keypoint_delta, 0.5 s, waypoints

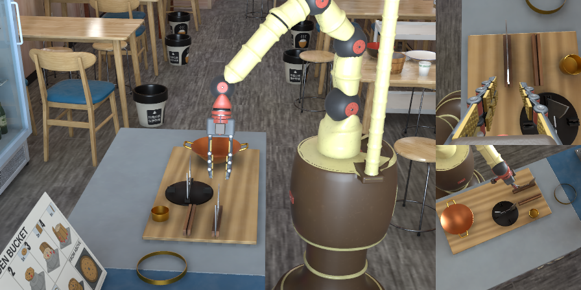R 6 895 1733, -3 94 -34, -100 -1 8, 40. Camera 1052, 0 42 91, 100 0 0

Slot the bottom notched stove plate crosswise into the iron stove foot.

R498582467479500504523501501
